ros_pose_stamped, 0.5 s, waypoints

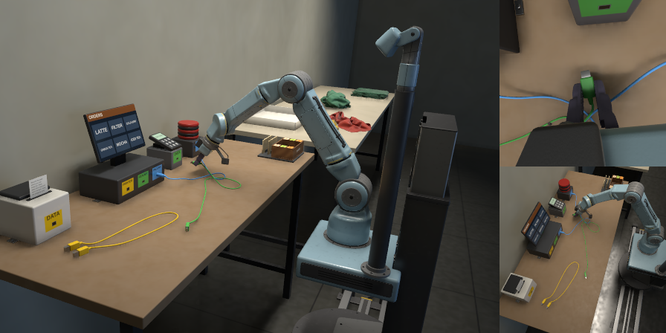R 673 -13 50, 52 9 -85, 16 -99 -1, 16. Base. Camera -114 1459 583, 34 -89 -31, -93 -37 6
pose: {position: {x: 0.6728, y: -0.0129, z: 0.0497}, orientation: {x: -0.958, y: -0.077, z: -0.274, w: 0.027}}
gripper: {position: 0.0157}
base: {forward: 0.0000, left: 0.0000, turn_left: 0.000}

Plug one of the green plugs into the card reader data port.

pose: {position: {x: 0.7110, y: -0.0374, z: 0.0343}, orientation: {x: -0.959, y: -0.001, z: -0.284, w: 0.002}}
gripper: {position: 0.0089}
base: {forward: 0.0000, left: -0.0003, turn_left: 0.000}
